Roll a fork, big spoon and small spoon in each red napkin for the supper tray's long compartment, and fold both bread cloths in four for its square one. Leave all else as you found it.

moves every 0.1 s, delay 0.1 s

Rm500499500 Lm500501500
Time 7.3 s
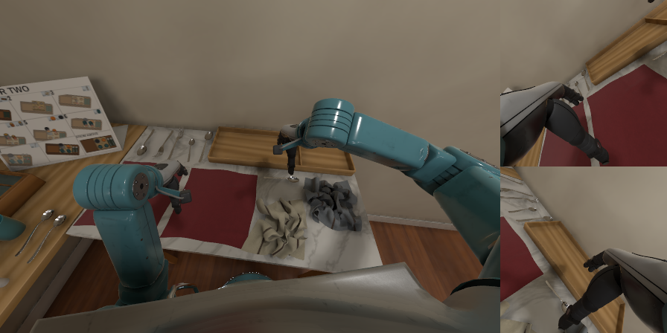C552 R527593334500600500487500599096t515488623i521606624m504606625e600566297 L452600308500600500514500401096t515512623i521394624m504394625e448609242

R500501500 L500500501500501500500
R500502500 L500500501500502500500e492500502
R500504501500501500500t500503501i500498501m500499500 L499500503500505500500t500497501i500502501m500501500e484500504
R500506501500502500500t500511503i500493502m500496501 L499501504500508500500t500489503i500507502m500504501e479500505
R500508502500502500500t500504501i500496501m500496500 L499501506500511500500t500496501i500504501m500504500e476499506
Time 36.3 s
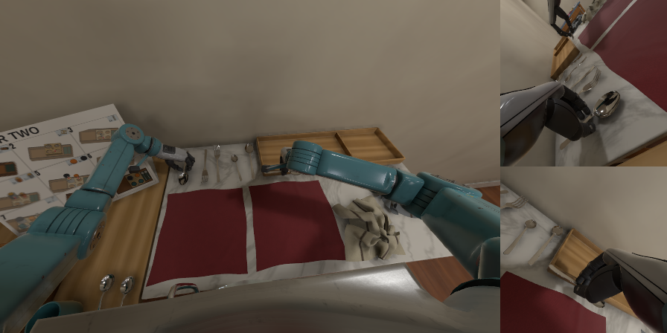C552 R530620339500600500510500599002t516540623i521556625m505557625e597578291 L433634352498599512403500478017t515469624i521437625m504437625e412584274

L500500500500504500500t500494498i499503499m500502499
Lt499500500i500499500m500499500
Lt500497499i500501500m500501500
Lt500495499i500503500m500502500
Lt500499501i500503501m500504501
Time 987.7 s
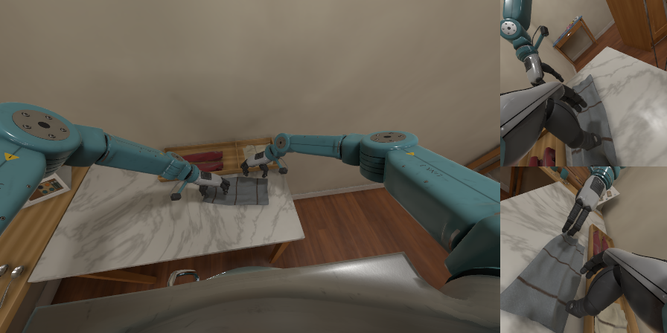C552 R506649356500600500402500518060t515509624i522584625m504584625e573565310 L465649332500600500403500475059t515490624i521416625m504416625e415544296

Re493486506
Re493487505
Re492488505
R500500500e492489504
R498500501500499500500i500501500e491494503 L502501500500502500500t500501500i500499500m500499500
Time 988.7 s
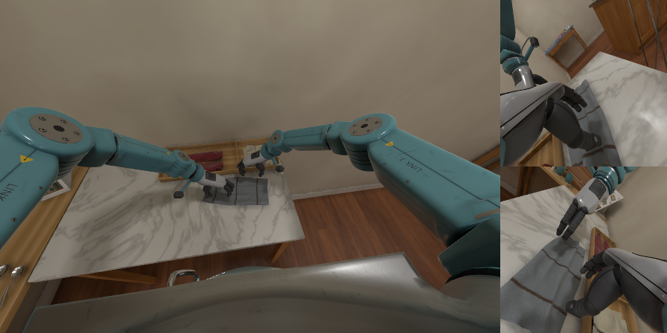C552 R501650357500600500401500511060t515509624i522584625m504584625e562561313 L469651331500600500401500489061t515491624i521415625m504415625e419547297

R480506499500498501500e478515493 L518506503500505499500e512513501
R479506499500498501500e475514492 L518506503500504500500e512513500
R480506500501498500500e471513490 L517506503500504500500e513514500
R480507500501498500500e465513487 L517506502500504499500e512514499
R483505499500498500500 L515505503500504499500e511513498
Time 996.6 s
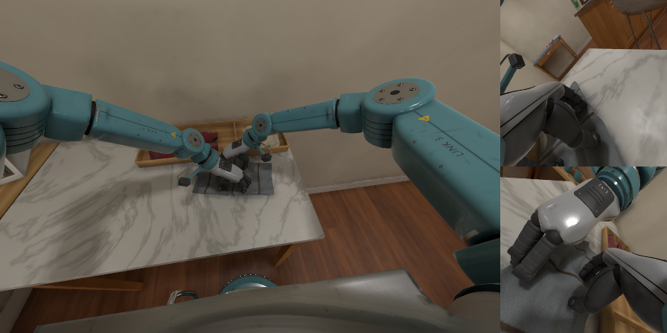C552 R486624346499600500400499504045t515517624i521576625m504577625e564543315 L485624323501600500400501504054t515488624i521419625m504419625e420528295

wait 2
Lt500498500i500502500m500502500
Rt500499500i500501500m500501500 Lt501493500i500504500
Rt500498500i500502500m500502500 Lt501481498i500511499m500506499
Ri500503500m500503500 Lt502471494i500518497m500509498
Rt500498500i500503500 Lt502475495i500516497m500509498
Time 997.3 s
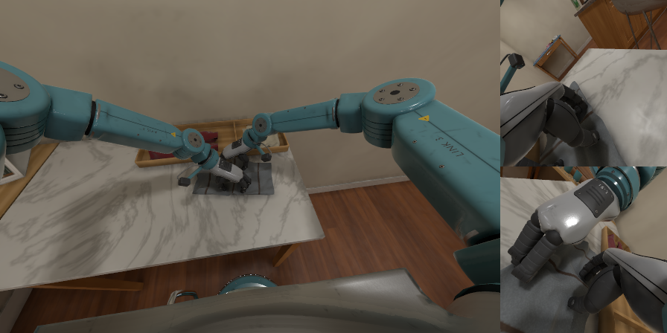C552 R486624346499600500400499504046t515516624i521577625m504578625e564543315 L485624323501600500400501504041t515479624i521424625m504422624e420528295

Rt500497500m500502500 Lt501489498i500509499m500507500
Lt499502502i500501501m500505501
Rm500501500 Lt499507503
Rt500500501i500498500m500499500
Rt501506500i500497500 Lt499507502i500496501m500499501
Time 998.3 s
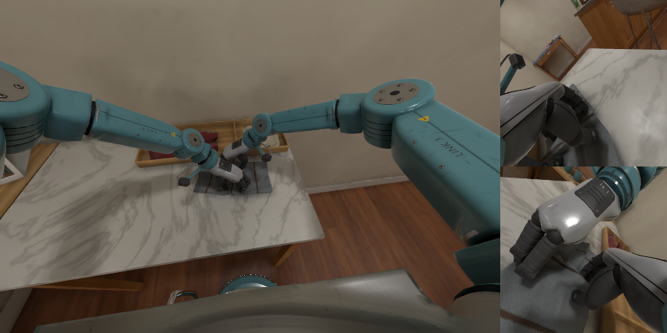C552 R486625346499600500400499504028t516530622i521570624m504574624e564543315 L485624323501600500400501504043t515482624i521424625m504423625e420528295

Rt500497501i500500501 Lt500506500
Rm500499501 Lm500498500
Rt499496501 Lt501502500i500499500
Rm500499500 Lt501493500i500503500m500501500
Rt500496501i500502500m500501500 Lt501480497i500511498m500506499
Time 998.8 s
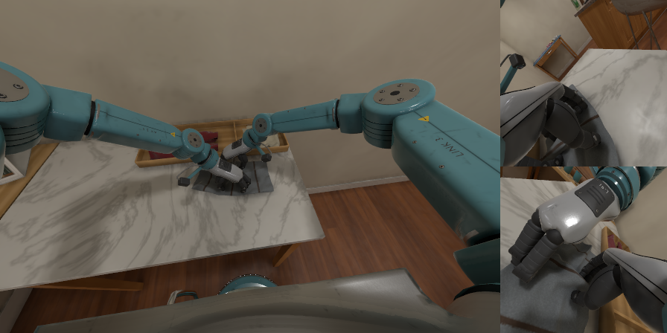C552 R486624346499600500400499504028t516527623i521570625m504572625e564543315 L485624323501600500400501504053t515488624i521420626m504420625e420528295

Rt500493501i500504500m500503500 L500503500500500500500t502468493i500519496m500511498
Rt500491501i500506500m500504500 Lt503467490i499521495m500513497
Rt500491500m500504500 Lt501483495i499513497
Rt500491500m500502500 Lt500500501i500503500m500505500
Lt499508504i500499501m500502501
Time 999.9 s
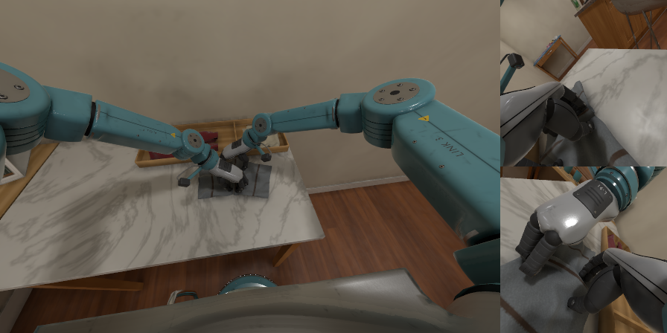C552 R486624346499600500400499504045t515516624i521576625m504576625e564543315 L485625323501600500400501504014t515466623i521438624m504436624e420528295

Rt501517497i500490498m500495499 Lt500510501i500491501m500493501
Rt502527494i500484497m500492498 Lt500513501i500489501m500491501
Rm500492498 Lt500512501i501490501m500491501
Rt501508499i500494500m500495500 Lt500510501i501492501m500493501
Rt499497502i500500501m500497501 Li501494500m500495500
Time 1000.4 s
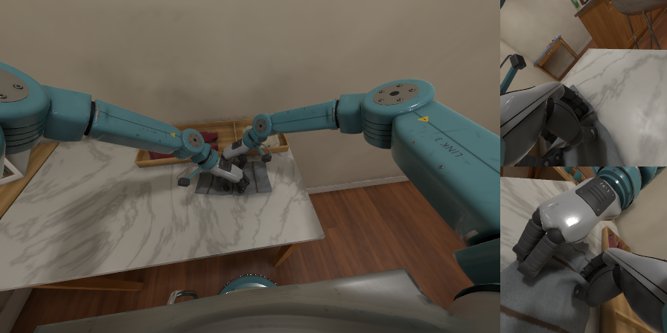C552 R486625346499600500400499504008t517540619i521560622m504567623e564543314 L485624323501600500400501504036t515478624i521428625m504427625e420528295

Rt499493503i500502501 Lt500505500i500495500m500496500
Rt499494502i500502501
Rt499495502m500499501
Ri500502501 Lt500494500i500503500m500501500
Rt500495501i500504501m500502501 Lt501481497i500511499m500506499
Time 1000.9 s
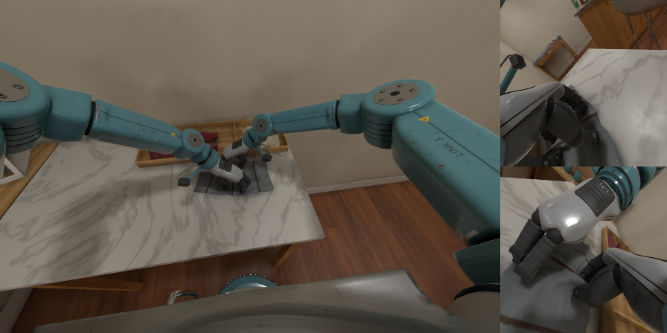C552 R486625346499600500400499504014t516534623i521562624m504564624e564544315 L485624323501600500400501504045t515483624i521423625m504423625e420528295

Rt500491501i500507501m500505500 Lt503469492i499519496m500510498
Rt500488501i500509501m500508500 Lt503468489i499521494m500512497
Rt500489502i500508501m500507501 Lt502483494i500513496m500509498
Rt499491502i501507501 Lt500500501i500502500m500504500
Rt499492501i501505500 Lt499506503i500500501m500500501
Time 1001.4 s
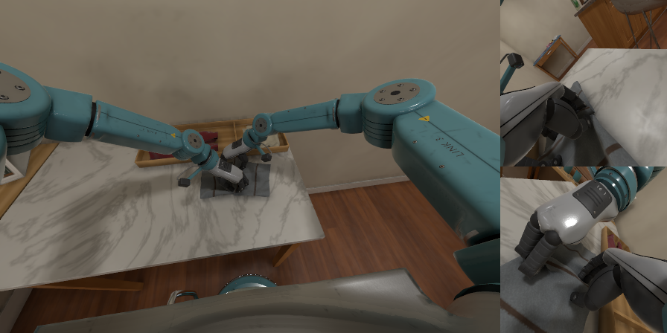C552 R486624346499600500400499504034t515523624i521572625m504572625e564543315 L485625323501600500400501504002t517455618i521440622m504437622e420528295

R501503500i501504500 Lt499507504i500499502m500499502
Ri499500500 Lt499507504i500498502
Rt500496500i500498500 Lt499506503
Lm500500501
Ri500499500 Li500498501
Rt500498500 Lt500502501
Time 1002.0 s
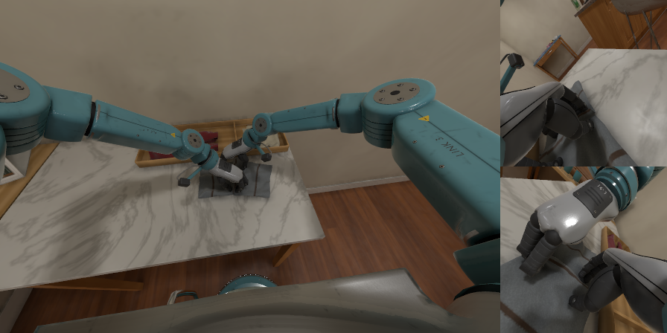C552 R486624346499600500400499504039t515519624i521573625m504573625e564543315 L485624323501600500400501504012t515465623i521439624m504437625e420528295

Rt501503500i500498500m500498500 Lt500502501i500498501
Rt501508499i500495499m500497499 Lt500502501
Rt501513498i500492499m500496499
Rm500496499
Rt500505500i500497500
Ri500499500m500498500
Rt500498501
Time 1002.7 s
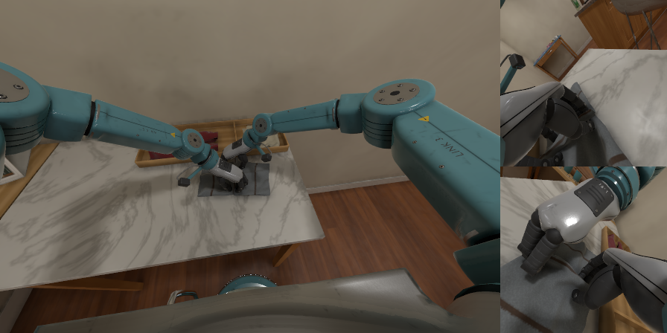C552 R486624346499600500400499504021t516530623i521565625m504567624e564543315 L485624323501600500400501504013t515465624i521438625m504436625e420528295

Rm500498500
Lt500502500i500498500
Rt500496501i500502501m500501501 Lt500505501i501496501m500498501
Rt500494501i500504501m500504501 Lt500509501i501493501m500495501
Rt499493501i500505501m500505501 Lt500511501i500492501m500493501
Rt499493501i500505500 Lt500510500i500492500m500494500
Ri500504500m500503500 Lt500508500i500494500m500495500
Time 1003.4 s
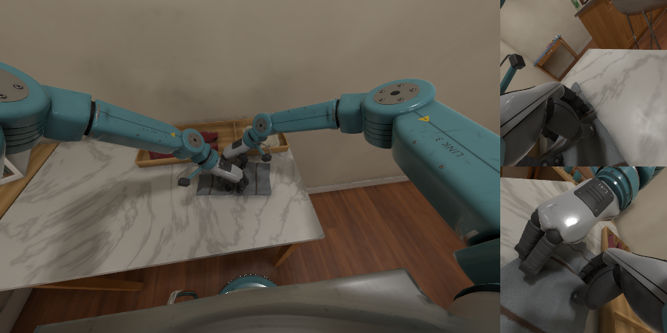C552 R486624346499600500400499504028t515526624i521568625m504569625e564543315 L485624323501600500400501504026t515473624i521433625m504432625e420528295

Rt500495501i500503500 Lt500506500i500495500
Rt500495501 Lm499497500
R501502500i500499500
Ri500499500m500499500 Lt500499500i500499500m500499500
Rt500501500i500497500m500497500 Lt501490498i500506499m500503499
Rt501507499i500497500m500498500 Lt502478495i500513497m501508498
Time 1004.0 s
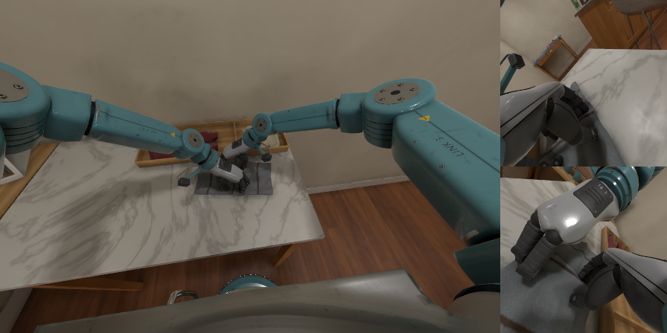C552 R486624346499600500400499504033t515523625i521571625m504571625e564543315 L485624323501600500400501504035t515478624i521428625m504428625e420528295

Rt501516496i500492498m500496498 Lt503468489i500520494m500511497
Rt502521494i500489497m500494498 Lt503474490i499517495m500510497
Rt501513497i500492498m500496499 L500500500t501489496i499508498m500506499
Rt500502500i500499500 Lt500500501i500504500m500502501
Rt499496502m500500501 Lt500502502i500503500m500500502
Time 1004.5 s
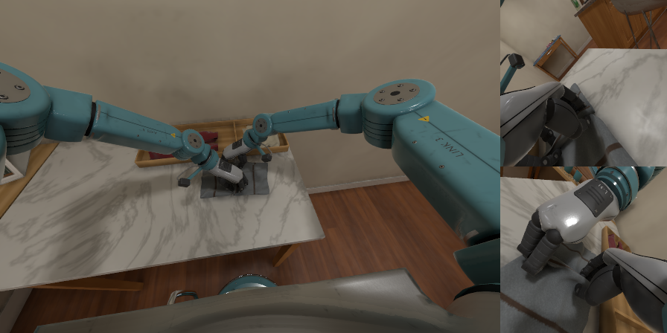C552 R486625346499600500400499504006t517541620i521560623m504565623e564543314 L485625323501600500400501504000t516455619i520440623m504439622e420528295

Rt499494502i500503501 Lt500506503i500500501m500498502
Rt499494502i500503501 Lt499513504i500495502m500495502
Rt500495502 Lt499516504i501492502m500494502
Ri500502501 Lt499511503i501494502m500497502
Rt500496501m500500501 Li501495501m500498501
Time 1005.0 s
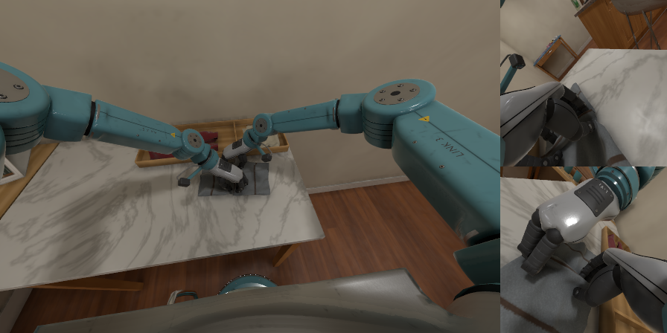C552 R486624346499600500400499504015t515535623i521563624m504565624e564543314 L485624323501600500400501504018t515469624i521437625m504435625e420528295

Rt500496501i500500501m500499501 Lt500499500i500498500
Rt500502500i500499500 L500502500500500499500t501493499i500503499m500502499
Rt501512497i500494498m500497499 Lt501486497i499508498m500504499
Rt502523491i499487495m500493497 Lt502477492i499514495m500508497
Rt503528487i499482493m500490496 Lt504471487i499519493m500510496
R500501500500500501500 Lt503478489m500508497
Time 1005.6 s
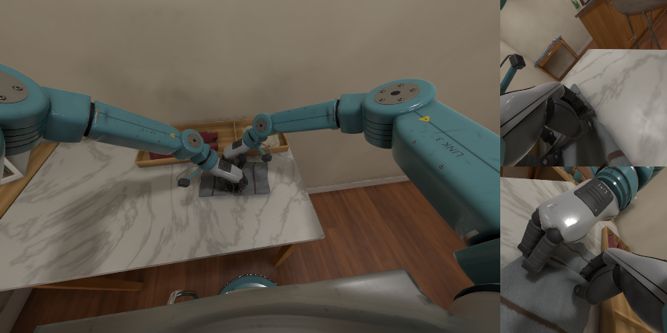C552 R486625346499600500400499504002t516543621i521558623m504561624e564543314 L485625323502600500400502504003t516458621i520442623m504439624e419529295

Rt503521489i499485494 Li500516493
Rt503522489i499484494m501494498 Lt503478489i499518493m501507498
Rt503522489i500483494m501493498
Rt503522489i500482493 Lt503477488i499519492m500508497
R500500500t503523488m500493497 Li501520492m500508497
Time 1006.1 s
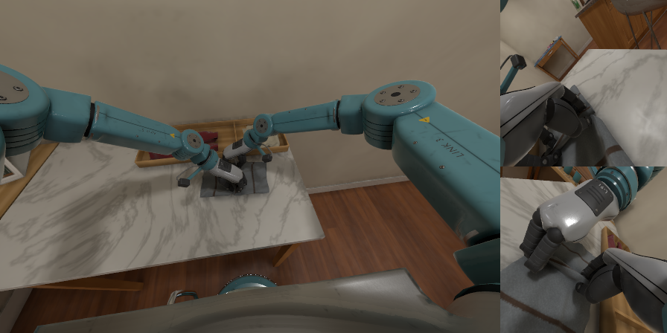C552 R486625346498600500400498504000t516545621i520559624m504557623e565544314 L485625323502600500400502504000t515456621i519441624m505443624e419529295

Ri499481492m500493497 Lt504476488
Rt503523488 L499500500
Lt502475487m500509496
Ri501480492 L500501500t502474487
Rt503524488
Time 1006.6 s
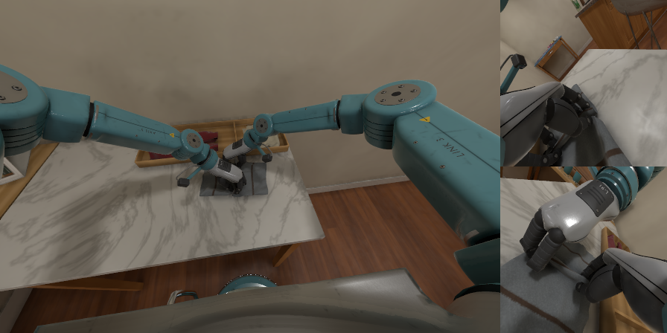C552 R486624346498600500400498504000t516545621i519559624m504556623e565544314 L485624323502600500400502503000t517456622i526443624m504445624e419529295

Rm501493497 Li494519492
hold
Ri501479491m501492497 Lm501508497
Rt503524487 Lt504474487
Rt503525487 Lm501509496
Lt504474486i492517492
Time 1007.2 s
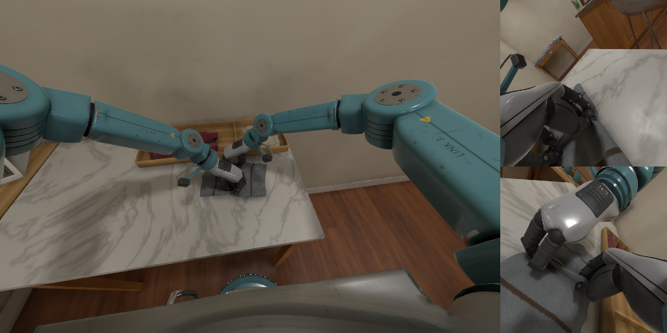C552 R486624346498600500400498504000t517546621i524558625m505555624e565544314 L485624323502600500400502503000t515456622i527446624m504445624e419529295

Rm500493496 Lt504473486
L500500500m500510495
R500499500 L500499500i491515493
R500497500i495479491m500493497 L500497500
R500495501t502524487 L500494500i491516492
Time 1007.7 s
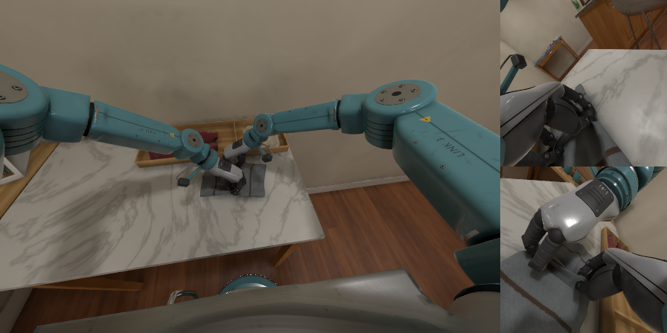C552 R486624346498600500400498504000t517547621i525558625m505555623e565544314 L485624323502600500400502504000t514455622i528447624m503444624e419528295

R500493500500500499500 L500493500m502511495
R500492500m500493497 L500492500500500501500
R499491500500500499500t502525486 L500492500t506473486
R500491501 L500491499500500501500
R499490501500499499500i495479490 L500490500
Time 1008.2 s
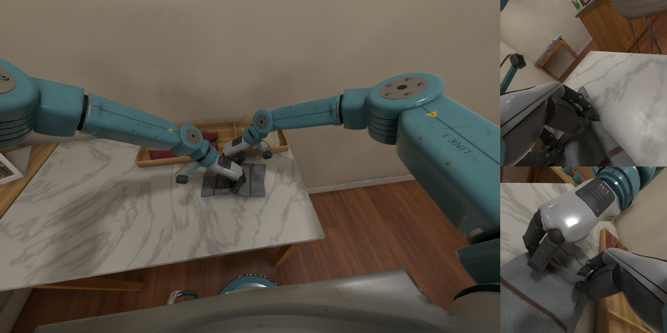C552 R486621346499600500400499504000t517547621i525558625m504553623e565541315 L485621323501600500400501503000t514454622i528449624m504444625e419525294

R499488501e499488500 L500488500500499501500
R499485500501499500500i496478490 L500486500501499501500
R499484500502499500500 L500484499501499500500
R499483501502499500500 L500483500501499500500
R499483501501498500500 L500483500501499500500
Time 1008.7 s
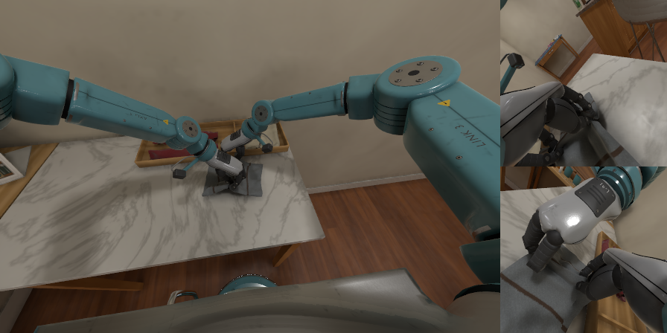C552 R486614346500600502400500502000t516547621i521559625m503553623e565535315 L485614323500600502400500502000t514454622i528448624m504443625e419518293

R499483501501498500500 L500483500501498500500
R499483501 L500483500502498500500
R498482500502499501500 L500483500
R498482500502498501500 L500482500502498500500
R498481501502497500500 L500481500502497500500
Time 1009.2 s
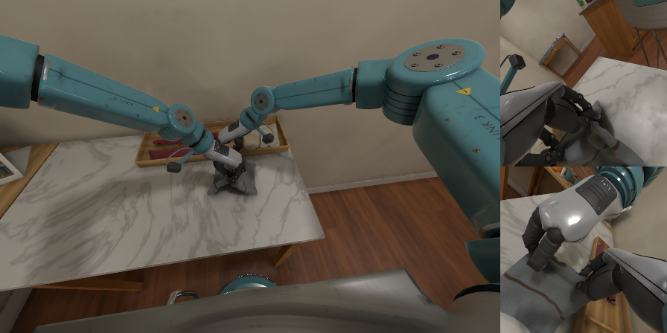C552 R485605346500600504400500499000t516547621i522559625m503553623e567529314 L485605323499600504400500499000t514454622i528448624m504443625e419510290

R497480501503496499500e497487499 L499480500503497500500
R496479501504496500500e498484498 L499479501503496500500
R495479501504496500500 L499478501503495500500
R495478502503495500500 L499478501504495500500
R495478502504495500500 L499478501504495500500
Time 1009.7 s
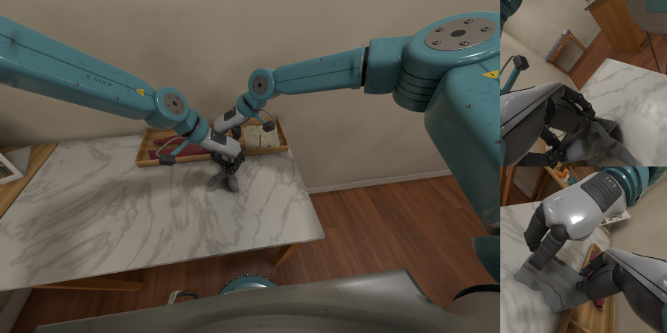C552 R483594346499600510400500493000t516547621i522559625m503553623e566523314 L485594324499600509400500492000t514454622i528448624m504443625e418500285

R495479501504495500500 L499478501504495500500
R495479501504495500500 L500479501504496500500
R496482501503496500500 L500483501503497500500
R498489501502497500500 L500488500502497500500
R498494501 L500494500
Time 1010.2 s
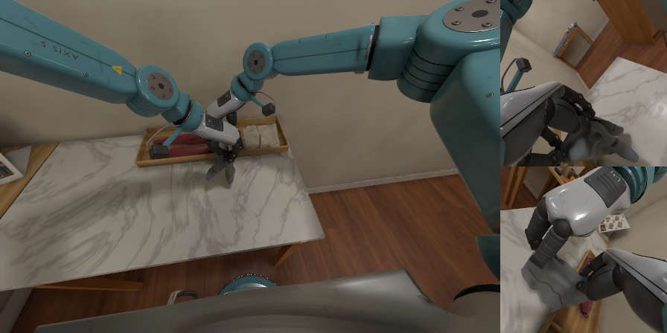C552 R481583347498599516401501484000t516547621i522559625m503553623e566519313 L484583325498599516401501484000t513454622i528449624m504443625e419491279

L500498500
hold
hold
hold
hold
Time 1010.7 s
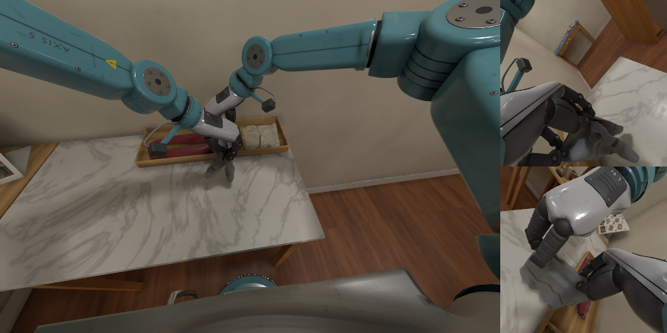C552 R480581347498598517402501483000t516547621i522559625m503553623e566518313 L484581325498599517402501482000t513454622i528449624m504443625e419489278

hold
hold
hold
hold
B503500499
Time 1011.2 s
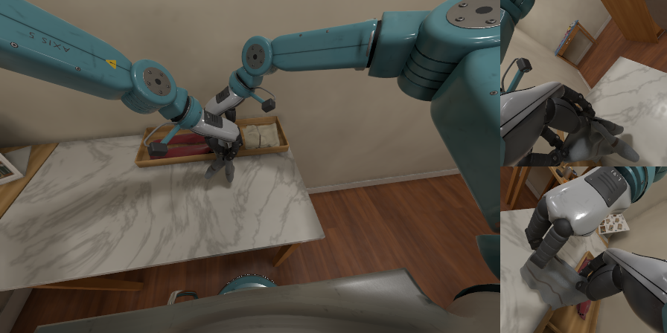C552 R480581347498598517402501483000t516547621i522559625m503553623e566518313 L484581325498598517402501482000t513454622i528449624m504443625e419489278

B514501497
B529501494
B541502492
B545502491
L500500500 B540501491
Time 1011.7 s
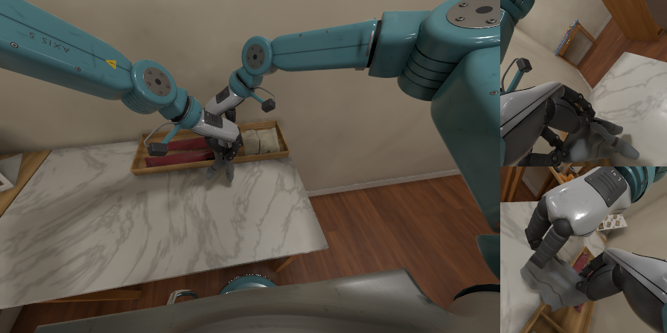C552 R480581347498598517402501483000t516547621i522559625m503553623e566518313 L484581325498598517402501483000t513454622i528449624m504443625e419489278

B526501494
hold
hold
hold
hold
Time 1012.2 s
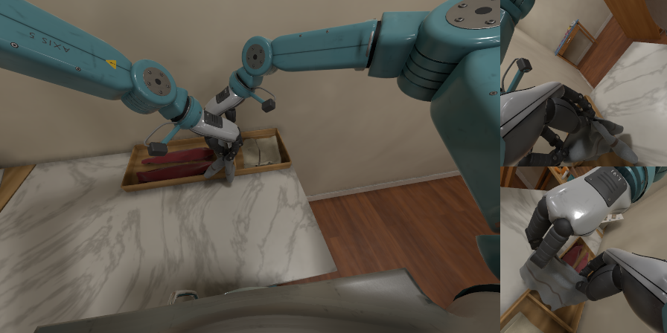C552 R480581347498598517402501483000t516547621i522559625m503553623e566518313 L484581325498598517402501483000t513454622i528449624m504443625e419489278

hold
hold
hold
hold
hold
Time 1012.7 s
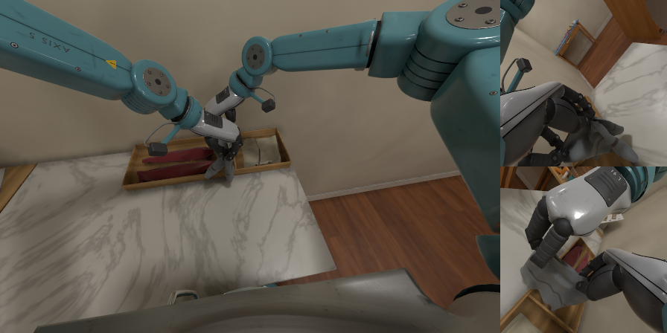C552 R480581347498598517402501483000t516547621i522559625m503553623e566518313 L484581325498598517402501483000t513454622i528449624m504443625e419489278

hold
R500500500 L500500500
hold
hold
hold
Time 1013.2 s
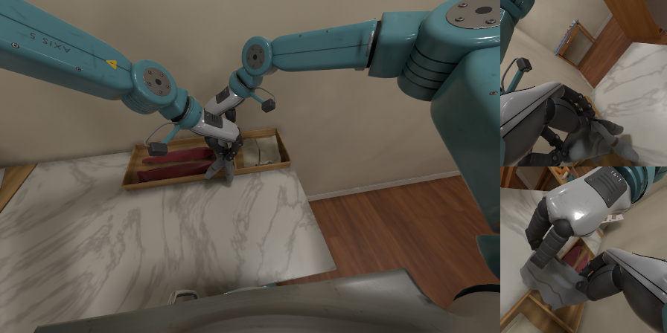C552 R480581347498598517402501483000t516547621i522559625m503553623e566518313 L484581325498599517402501483000t513454622i528449624m504443625e419489278

hold
hold
hold
hold
hold
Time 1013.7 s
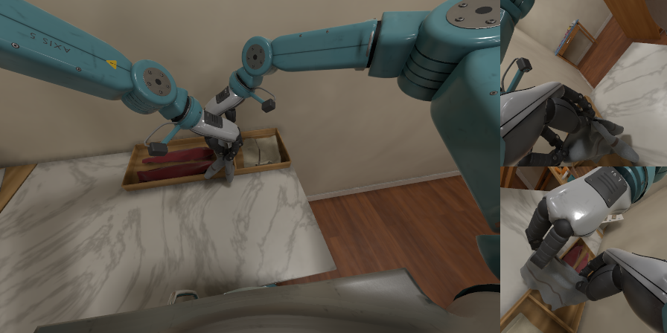C552 R480581347498598517402501483000t516547621i522559625m503553623e566518313 L484581325498599517402501483000t513454622i528449624m504443625e419489278

hold
hold
R499500503 L499500503
R498500507 L498500507
R496501514501500500500 L496501513501500500500
R494502519 L495501518
